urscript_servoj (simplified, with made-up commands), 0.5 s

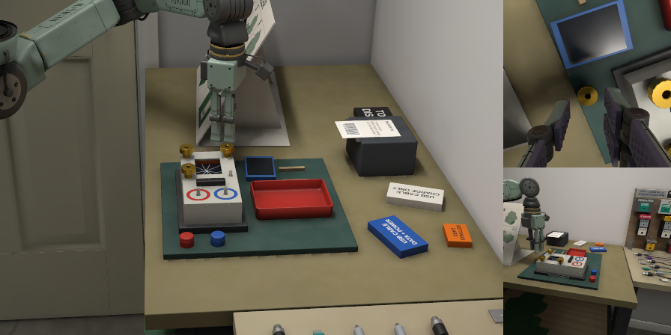R joints -25 105 74 108 71 100 -42, 606 -238 89, 0 0 -100, -70 -71 0, 32. Torso joints 542. Camera -84 -1502 767, 45 76 -47, 87 -50 2
servoj([-0.4281, 1.8267, 1.2953, 1.8822, 1.2367, 1.7431, -0.7385])
rq_move(187)
set_torso([0.542])

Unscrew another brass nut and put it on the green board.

servoj([-0.3697, 1.8607, 1.2272, 1.8599, 1.1821, 1.8003, 0.3479])
set_torso([0.541])
